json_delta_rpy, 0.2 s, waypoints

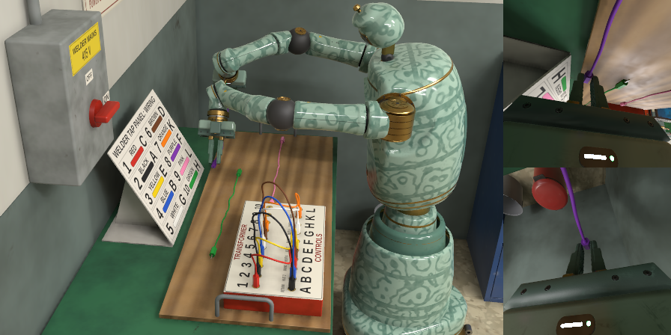R 649 -199 119, 0 -64 -76, 100 1 0, 14. L 645 185 45, -1 58 -81, -100 -3 -1, 14. Base. Camera 306 1938 993, 11 -87 -48, -99 -13 1

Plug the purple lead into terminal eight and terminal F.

{"right": {"position": {"x": -0.4, "y": 9.2, "z": 13.5}, "rotation": {"roll": 8.6, "pitch": -0.7, "yaw": -1.1}, "grip": 0.00}, "left": {"position": {"x": -4.4, "y": -7.5, "z": 20.4}, "rotation": {"roll": -8.5, "pitch": -1.4, "yaw": 1.5}, "grip": 0.00}, "base": {"forward": 0.0, "left": -0.6, "turn_left": 0.0}}
